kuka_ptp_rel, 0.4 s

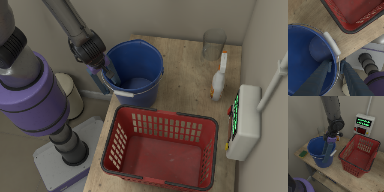R joints 53 20 143 34 27 2, 331 -226 216, 14 24 -96, -99 -3 -15, 32. Torso joints 371. Camera 128 -962 1318, 23 46 -86, 84 -55 -7

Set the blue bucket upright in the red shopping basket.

PTP_REL {A1 -0.05, A2 0.04, A3 0.00, A4 -0.10, A5 0.00, A6 0.15}
GRIP(0.1)
